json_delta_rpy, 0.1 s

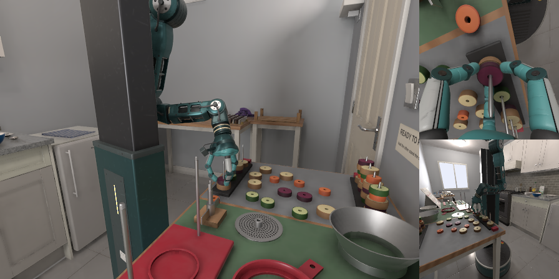R 115 -202 906, 0 -1 -100, 59 80 -1, 41, tips 0 -27 152, 25 15 152, -26 15 151. Base. Camera -469 -625 1231, 75 62 -25, 64 -77 -2

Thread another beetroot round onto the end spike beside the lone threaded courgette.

{"arm": {"position": {"x": 0.2, "y": -0.3, "z": 0.8}, "grip": 0.29, "thumb": {"thumb_x": 0.0, "thumb_y": -1.0, "thumb_z": 0.2}, "index": {"index_x": 0.7, "index_y": 1.4, "index_z": 0.5}, "middle": {"middle_x": -0.4, "middle_y": 1.2, "middle_z": 0.2}}}
